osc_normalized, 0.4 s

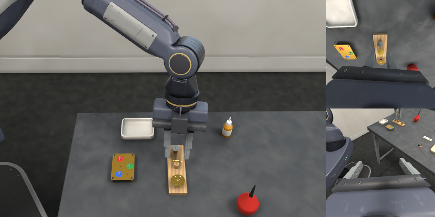R 468 -28 159, -22 80 -55, 96 29 4, 110. L 488 532 45, 23 -20 -95, 65 76 0, 32. Camera 833 235 667, -55 41 -73, 58 82 2

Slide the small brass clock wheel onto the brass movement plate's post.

[0.000, 0.000, 0.000, 0.000, 0.000, 0.000, -1.00, -0.011, 0.008, -0.092, -0.014, -0.022, -0.010, 0.43]
